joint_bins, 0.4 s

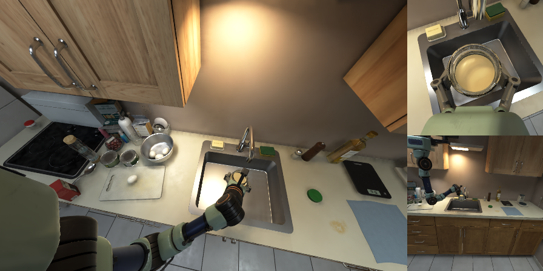R joints -33 -3 121 27 -78 147, 312 328 187, 25 70 -67, 94 -34 0, 83. Torso joints 540. Base. Camera 188 74 825, -10 60 -79, 99 16 0

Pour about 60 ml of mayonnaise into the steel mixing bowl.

128 128 128 128 128 128 154 128 28 128 128
